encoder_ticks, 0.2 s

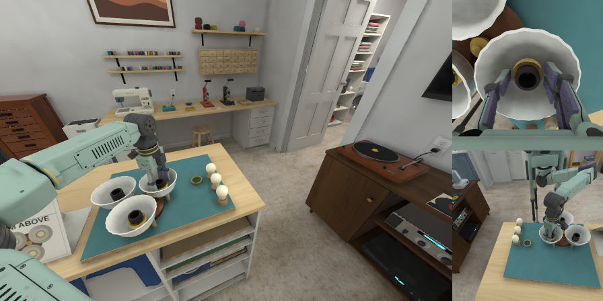R joints -57 112 88 94 68 91 -97, 739 69 100, -1 0 -100, 86 -50 0, 56. Torso joints 619. Base. Camera 240 -30 529, 79 -29 -54, -34 -94 0
1394,3317,3047,3123,2822,3079,942,56,619,0,0,2048

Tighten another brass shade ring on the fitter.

1395,3317,3047,3123,2823,3079,943,43,619,0,0,2048
